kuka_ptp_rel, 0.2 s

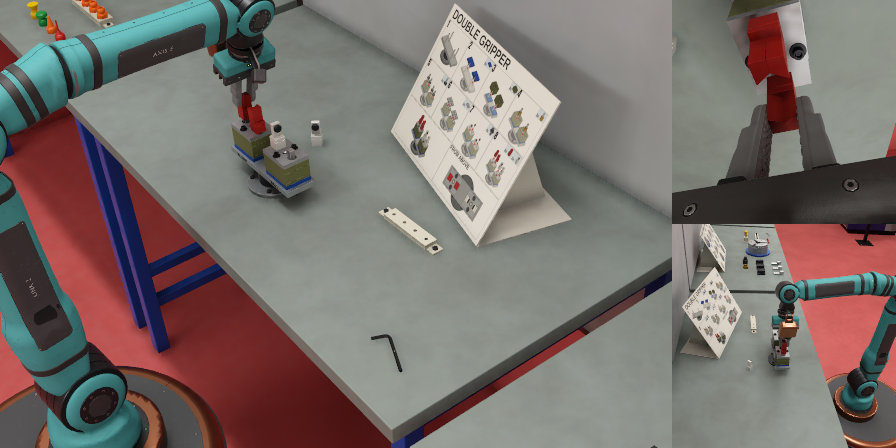R joints -6 -9 103 17 84 -85, 560 121 165, 0 29 -96, -100 1 0, 21. Base. Camera -162 -1376 1119, 41 67 -62, 82 -57 -8

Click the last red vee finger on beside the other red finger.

PTP_REL {A1 -0.02, A2 0.01, A3 0.86, A4 0.03, A5 -0.83, A6 -0.24}
GRIP(0.2)
